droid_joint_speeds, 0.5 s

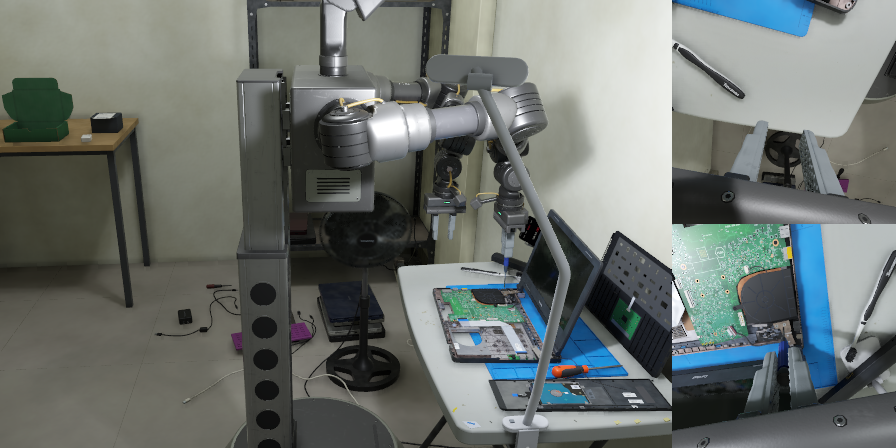R joints 98 -12 -124 80 -57 10 2, 507 42 138, 5 0 -100, -4 100 -1, 11. L joints 87 31 -114 128 -71 -18 97, 373 215 115, 0 0 -100, -100 -4 0, 33. Torso joints 725. Base. Camera 0 -1473 803, 4 93 -36, 100 -4 1

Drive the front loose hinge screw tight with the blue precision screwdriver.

[-0.05, 0.01, 0.04, -0.14, -0.05, 0.11, -2.17, 1.00, 0.00, 0.00, 0.00, 0.00, 0.00, 0.00, 0.00, 0.70, -0.001, 0.000, 0.000, 0.000]
